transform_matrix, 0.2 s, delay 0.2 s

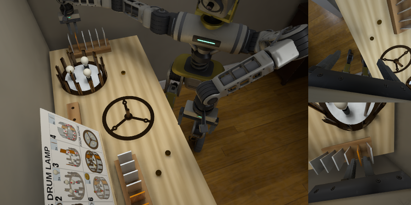R 0 -761 167, 1 0 -100, 61 -80 0, 22. L 441 49 246, 0 0 -100, 0 -100 0, 110. Base. Camera 886 0 969, -56 -15 -81, -31 95 4
right matrix: 0.795 0.607 0.008 0.000 0.607 -0.795 0.004 -0.761 0.009 0.002 -1.000 0.167; gripper: 0.022
left matrix: 1.000 0.000 0.000 0.441 0.000 -1.000 -0.001 0.049 0.000 0.001 -1.000 0.246; gripper: 0.110
base: 0.000 0.000 0.000

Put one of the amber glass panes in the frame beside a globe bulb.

right matrix: 0.790 0.614 0.003 -0.004 0.614 -0.790 -0.003 -0.764 0.000 0.004 -1.000 0.167
left matrix: 1.000 0.000 -0.001 0.441 0.000 -1.000 0.000 0.049 -0.001 0.000 -1.000 0.246
